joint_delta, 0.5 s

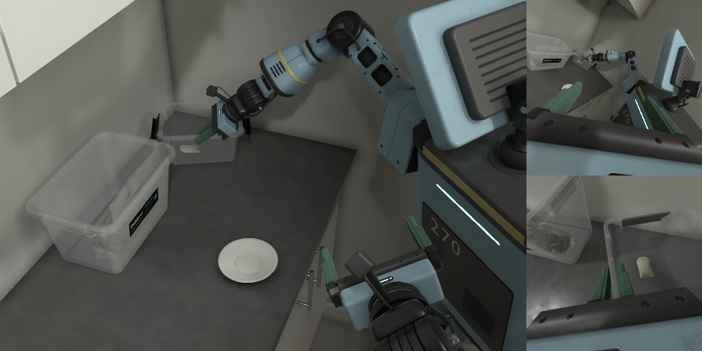R joints 18 110 -51 88 -108 1 40, 382 -756 137, 68 -31 -66, -32 -94 11, 13. L joints 90 31 -30 88 -44 86 -12, 405 107 537, -32 -93 -19, -90 24 36, 110. Torso joints 503. Camera 749 539 1097, -31 -71 -64, -91 40 -1

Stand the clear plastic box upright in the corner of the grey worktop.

R609280669347318829557487 L499500500500500500500500
